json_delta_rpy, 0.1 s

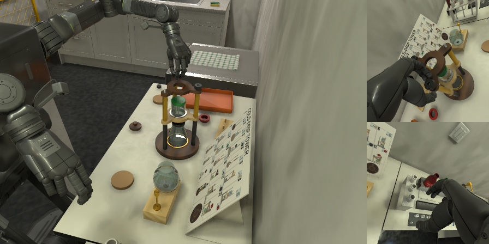R 399 -268 342, 0 0 -100, 94 -34 0, 69, tips 16 5 124, 21 90 125, 4 89 125, -10 40 66, -21 39 60. L 464 350 319, -1 0 -100, -69 72 1, 34, tips 15 -22 124, 24 -71 125, 7 -72 125, -10 -39 65, -21 -38 58. Base. Camera 698 -570 803, -16 78 -61, 97 23 4

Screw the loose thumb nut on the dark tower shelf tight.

{"left": {"position": {"x": -0.3, "y": -0.4, "z": -0.1}, "rotation": {"roll": 0.1, "pitch": 0.1, "yaw": 8.7}}}
